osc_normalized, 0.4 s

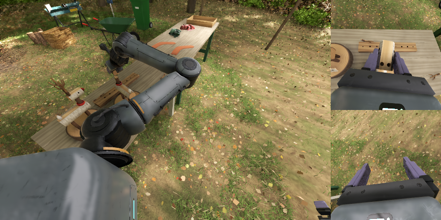R 732 -100 890, 75 16 -64, 10 -99 -13, 94. L -44 756 1031, -45 58 -67, 79 62 0, 43. Base. Head 80 52. Camera 173 74 1425, 11 61 -79, 98 -18 0

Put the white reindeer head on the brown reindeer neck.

[0.000, 0.000, 0.000, 0.000, 0.000, 0.000, -1.00, -0.008, -0.005, -0.025, 0.000, 0.000, 0.000, 0.28, 0.000, 0.000, 0.000, 0.000, 0.000]
